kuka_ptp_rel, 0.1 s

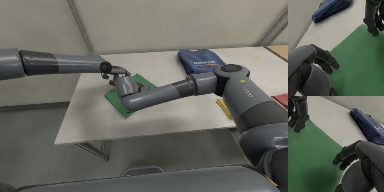R joints 72 36 -86 117 44 -106 138, 507 -14 878, 6 2 -100, 75 -67 3, 63, tips 17 7 123, 27 86 124, 6 87 124, -16 86 121. L joints 92 58 -104 97 112 -24 -11, 622 84 878, -2 -6 -100, -56 83 -4, 63, tips 17 -7 124, 27 -86 124, 6 -87 125, -16 -86 121. Torso joints 618. Base. Head -5 52. Camera 125 -6 1366, 61 -5 -79, -9 -100 0

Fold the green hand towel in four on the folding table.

R: PTP_REL {A1 -0.47, A2 0.09, A3 -0.71, A4 -0.02, A5 -1.17, A6 0.77, A7 0.62}
R: GRIP(62.3)
L: PTP_REL {A1 -0.28, A2 -0.28, A3 -0.27, A4 -0.08, A5 -0.38, A6 0.49, A7 0.20}
L: GRIP(62.5)
